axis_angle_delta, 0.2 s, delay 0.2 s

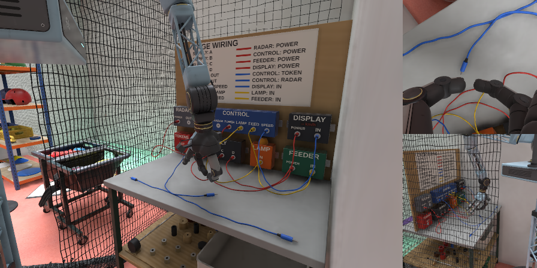R 522 167 77, 13 10 -99, -10 99 9, 13, tips 0 -19 158, 30 125 157, 0 17 160, -30 125 157. Base. Camera 228 -478 390, 38 90 -22, 92 -39 0

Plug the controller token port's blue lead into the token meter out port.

position: 0.0 -0.1 -2.3; rotation: -0.95 -0.17 -0.27 1.0; gripper: 1.2; thumb: 0.0 0.0 0.0; index: 0.0 0.0 0.0; middle: 0.0 0.1 0.0; ring: 0.0 0.0 0.0
